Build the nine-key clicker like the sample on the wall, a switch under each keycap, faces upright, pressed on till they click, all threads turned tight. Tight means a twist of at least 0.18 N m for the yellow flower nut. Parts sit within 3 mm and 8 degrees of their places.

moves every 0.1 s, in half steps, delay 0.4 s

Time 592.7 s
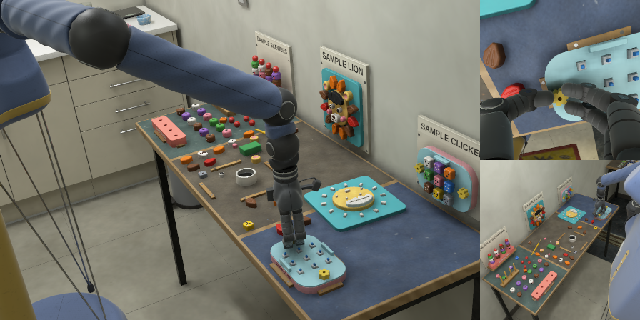C527 R506724579500600500512500401012t500480659i515511659m485518660e419575552

R497500497500580500500e506514505
R497500497500594500500
R497500497500596500500
R497500497500596500500e506512505
R497500497500596500500
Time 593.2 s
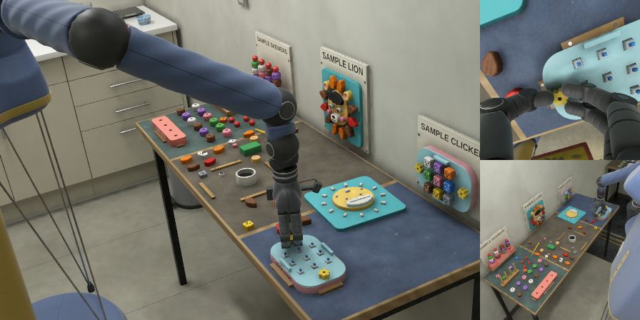C527 R506724579500600500482500402012t500480659i515511659m485518660e419576552

R496500499500596500500m500489494
R496500499500596500500e502512504
R496500499500596500500
R494500498501596498500
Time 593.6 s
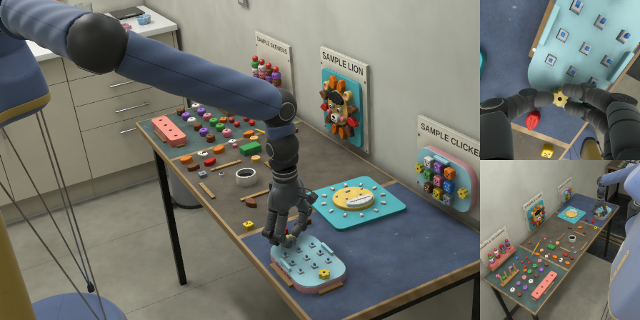C527 R506724578500600500422500438012t500480659i515511659m485518660e418578551

R496500499500594500500e500512503
R494500501500594500500
R494500501500596500500
R494500501500596500500e505514504
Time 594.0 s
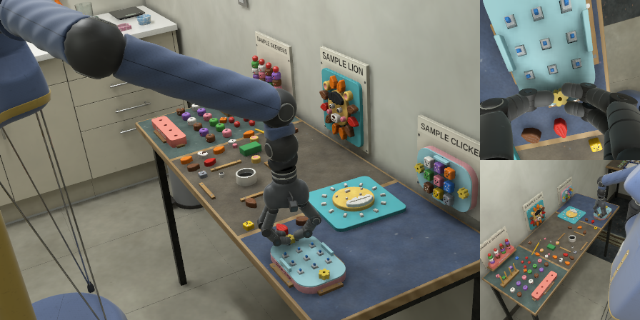C527 R506724578500600500400500497012t500480659i515511659m485518660e416579550

R496500502500594500500
R496500502500596500500
R496500502500596500500e502512504
R496500502500596500500
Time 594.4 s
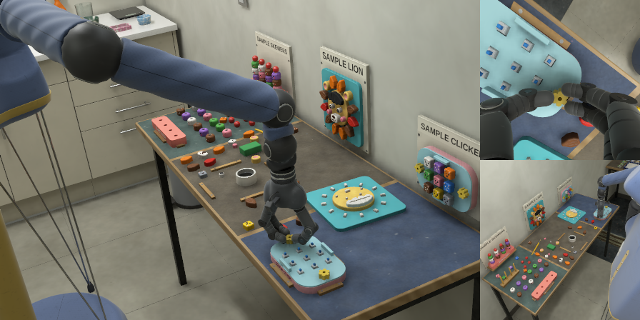C527 R505724578500600500429500570012t500480659i515511659m485518660e414582549

R496500502500596500500e500516503
R496500502498596499500
R497500503500596500500
R497500503500596500500e508516506
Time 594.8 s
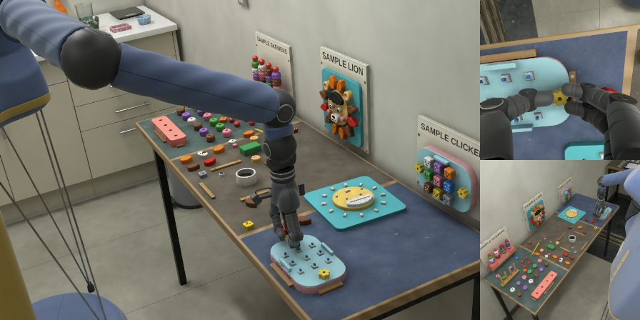C527 R505724579500600500493500600012t500480659i515511659m485518660e414585549

R497500503500596500500
R497500503500596500500
R499500502500598500500e503516505
R499500502498596499500
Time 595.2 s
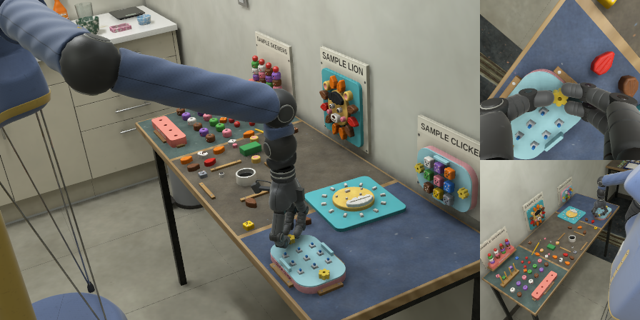C527 R505724579500600500553500585012t500480659i515511659m485518660e413587548

R499500502500596500500e503518505
R499500502500598500500
R500500500500600500500e509518508
R500498500500600500500
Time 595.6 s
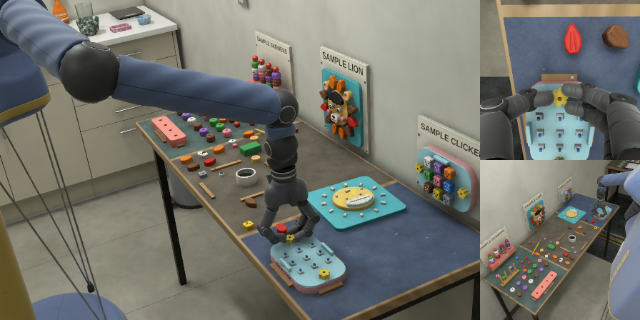C527 R505724579500600500596500528012t500480659i515511659m485518660e412591548

R500498500500594500500i500498500e503518505
R499500502500558500500
hold
hold
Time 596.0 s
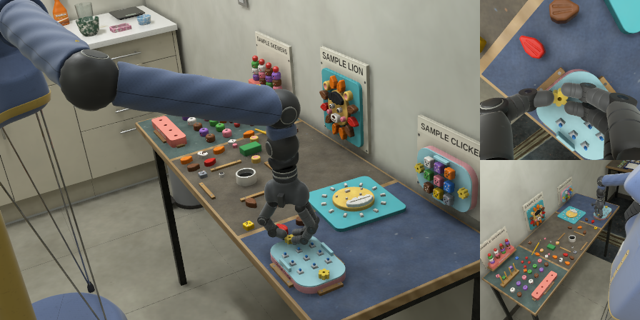C527 R506724579499600500590501455012t500480659i515511659m485518660e411595548

hold
Rt500504498i500499499m500494497
Rt500500501i500499500m500499500
Rt500498500i500502500m500501500
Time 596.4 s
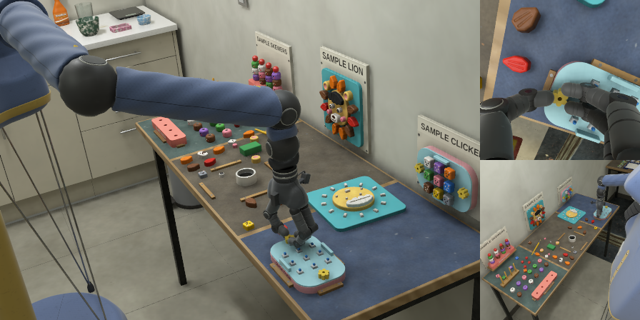C527 R506724579500600500569501427013t500479659i515511660m485518660e410597548

Rt500497500i500503500m500503500
Rt500496500i500505500m500504500
Rt500495500i500510500m500506500
Rt500497500i500509500m500504500
Rt500501500m500501500
Rt500502500
hold
R496496499500480500500
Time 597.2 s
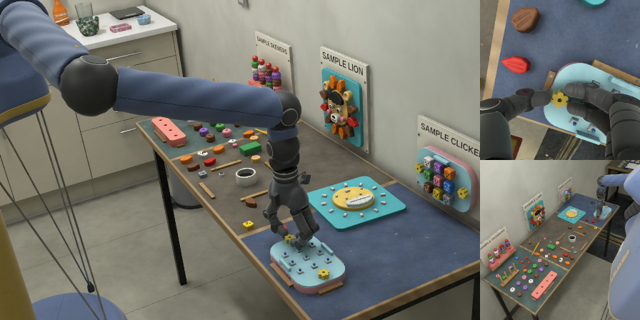C527 R506724580499600500569501427022t500475659i515516660m485522660e410597548

R494496498500440500500e509490505
R493496499500414500500
R493496499500406500500
R493496497500404500500e513478506
